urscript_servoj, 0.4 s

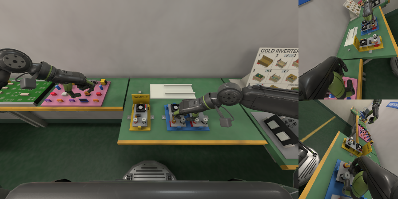R joints 104 69 -115 129 101 -43 -26, 342 -169 51, 1 -1 -100, 23 97 -1, 13, tips 16 28 107, 17 67 109, 7 44 67, -10 42 58, -22 41 53. L joints 81 79 -69 110 108 -68 -26, 420 303 148, 0 0 -100, -57 82 0, 15, tips 17 -26 106, 17 -68 108, 6 -44 74, -10 -40 66, -21 -39 60. Torso joints 335. Base. Head 0 50. Camera 98 0 495, 64 0 -77, 0 -100 0
servoj([1.8130, 1.2048, -2.0107, 2.2534, 1.7629, -0.7486, -0.4452]) # right
rq_move(221) # right
set_thumb([0.016, 0.028, 0.107]) # right
set_index([0.017, 0.067, 0.109]) # right
set_middle([0.007, 0.044, 0.067]) # right
set_ring([-0.010, 0.042, 0.058]) # right
set_little([-0.022, 0.041, 0.053]) # right
servoj([1.4165, 1.3859, -1.2124, 1.9274, 1.8875, -1.1868, -0.4468]) # left
rq_move(216) # left
set_thumb([0.017, -0.026, 0.106]) # left
set_index([0.017, -0.068, 0.108]) # left
set_middle([0.006, -0.044, 0.074]) # left
set_ring([-0.010, -0.040, 0.066]) # left
set_little([-0.021, -0.039, 0.060]) # left
set_torso([0.335])
set_base([0.000, 0.000, 0.0000])
set_head([-0.0016, 0.8725])

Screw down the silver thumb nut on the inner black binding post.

servoj([1.6116, 1.0032, -1.7678, 1.9791, 2.1488, -1.1865, -1.3134]) # right
set_thumb([0.017, 0.028, 0.106]) # right
set_index([0.017, 0.066, 0.108]) # right
set_middle([0.007, 0.044, 0.073]) # right
set_ring([-0.010, 0.041, 0.064]) # right
set_little([-0.022, 0.040, 0.058]) # right
servoj([1.4151, 1.3860, -1.2131, 1.9272, 1.8874, -1.1847, -0.4481]) # left
rq_move(215) # left
set_little([-0.021, -0.039, 0.059]) # left
set_torso([0.336])
set_base([0.000, 0.000, 0.0002])
